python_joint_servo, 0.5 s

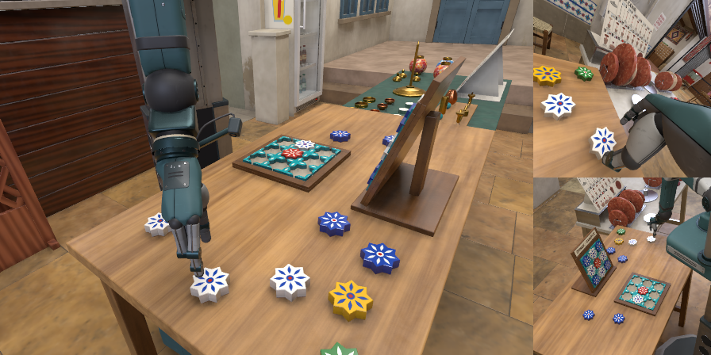R joints 21 80 89 -28 8, 593 -181 73, 6 7 -100, 89 -46 1, 36, tips 15 11 124, 15 82 125, 6 43 74. Torso joints 935. Base. Camera 954 -259 392, -77 41 -49, 48 87 -4
arm.servo_j([0.363, 1.403, 1.555, -0.483, 0.148])
arm.gripper.move(0.036)
arm.move_thumb(0.015, 0.011, 0.124)
arm.move_index(0.015, 0.082, 0.125)
arm.move_middle(0.006, 0.043, 0.074)
torso.move(0.935)
base.move(0.000, 0.000, 0.000)

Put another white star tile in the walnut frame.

arm.servo_j([0.371, 1.408, 1.536, -0.468, 0.148])
